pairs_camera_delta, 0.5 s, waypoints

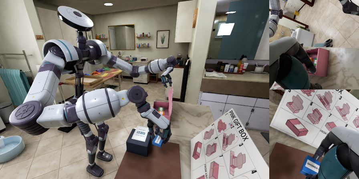R 120 243 599, 3 93 38, 85 18 -50, 21, tips 21 30 153, 23 88 154, 9 55 79. L 323 -41 1150, 27 96 -6, 86 -21 45, 17, tips 21 -32 153, 23 -84 155, 9 -54 93. Base. Camera 585, -3 -93 -38

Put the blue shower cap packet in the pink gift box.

R: position x=+19 y=-51 z=+121 rotation rx=-0.1 ry=-5.2 rz=-1.6 grip=-15 thumb thumb_x=+3 thumb_y=+24 thumb_z=-6 index index_x=+3 index_y=-24 index_z=-6 middle middle_x=+0 middle_y=+0 middle_z=+0 | L: position x=+0 y=-1 z=+0 rotation rx=-0.1 ry=+0.0 rz=-0.1 grip=+1 thumb thumb_x=+0 thumb_y=+0 thumb_z=+0 index index_x=+0 index_y=+1 index_z=+0 middle middle_x=+0 middle_y=+0 middle_z=+0 | base forward=+0 left=+0 turn_left=+0.0
